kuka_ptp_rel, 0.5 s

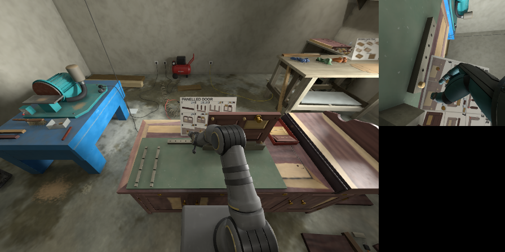R joints -8 53 8 94 23 -22 -75, 629 114 91, 48 -42 -77, 69 72 3, 16, tips 13 20 105, 13 59 105, 6 37 62. Torso joints 581. Base. Head 0 45. Camera 21 159 806, 71 0 -71, 0 -100 0

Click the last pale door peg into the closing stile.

PTP_REL {A1 0.05, A2 2.52, A3 -0.01, A4 -1.74, A5 -1.16, A6 -0.17, A7 0.08}
GRIP(15.7)
